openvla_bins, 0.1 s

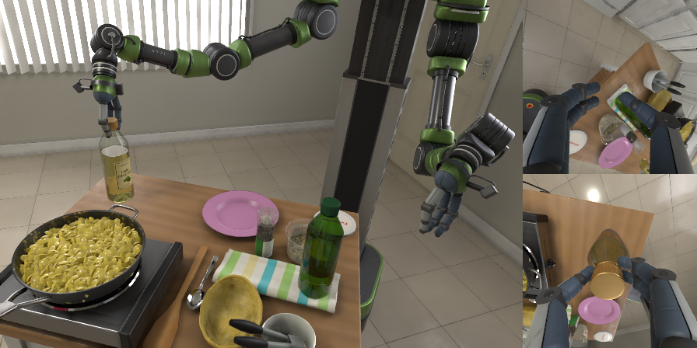R -429 -132 1096, -7 85 52, -5 -52 85, 32, tips 0 -29 146, 12 19 147, -12 21 147. L 363 114 825, -33 92 19, -74 -13 -66, 28, tips 0 23 145, 12 -22 147, -12 -22 147. Camera 725, 7 -85 -52

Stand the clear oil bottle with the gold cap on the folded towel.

128 128 128 128 128 128 31 128 134 126 128 125 126 128 122 126 128 128 128 128 128 128 57 128 128 128 128 128 128 128 128 128
